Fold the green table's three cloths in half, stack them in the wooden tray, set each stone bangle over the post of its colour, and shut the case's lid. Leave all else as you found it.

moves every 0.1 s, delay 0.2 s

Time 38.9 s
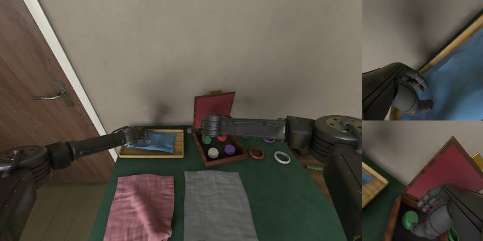C542 R526620367501599514510486599030t513518604i520561605m505561605r492534555l482533549e588559302 L447645378500599517501517401020t512476604i520444605m505444605r492466555l482467550e403576293 E500541

L501498482t500502500
L500493488t500502500
L498487494
L494484502495500500500
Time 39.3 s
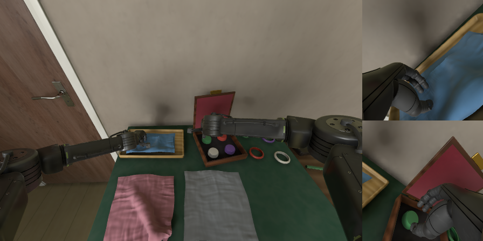C542 R526620367501599514510486599030t513518604i520561605m505561605r492534555l482533549e588559302 L448645372500599517501517401021t512477604i520444605m505444605r492466555l482467550e400576290 E500541

L489484508490500500500t501500500
L486487514483500500500
L484489516480500500500t500499500
L486491516480500500500e521482520
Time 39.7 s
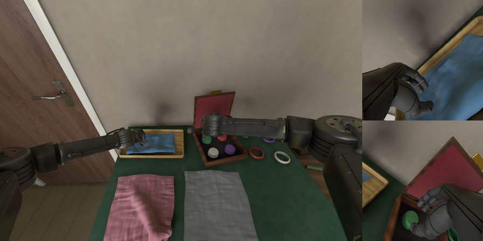C542 R526620367501599514510486599030t513518604i520561605m505561605r492534555l482533549e588559302 L446641372500599513501513401022t512479604i520444605m505444605r492466555l482467550e398572290 E500541

L488492514483501500500e522487519
L493494508488501500500
L497496504
hold
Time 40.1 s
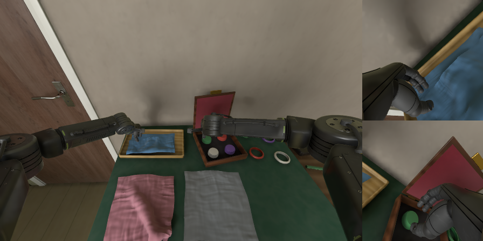C542 R526620367501599514510486599030t513518604i520561605m505561605r492534555l482533549e588559302 L441639376500600491501492400022t512478604i520444605m505444605r492466555l482467550e403567296 E500541

hold
hold
hold
L508500502497499500500t500505500i500495500m500495500
